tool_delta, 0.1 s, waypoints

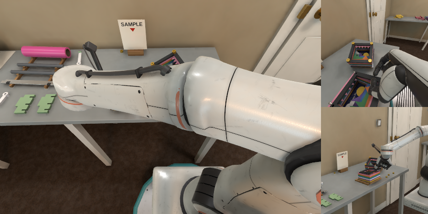R -75 455 410, -11 83 55, 99 3 14, 1, tips 24 51 155, 27 82 156, 9 64 89, -14 61 79, -31 59 72. Base. Head 0 54. Camera 1329, 0 81 58, 100 0 0

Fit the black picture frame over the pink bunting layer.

R501500501499503499499t501511494i502489494m500499500r500500500l501500500 B500500500 E502497
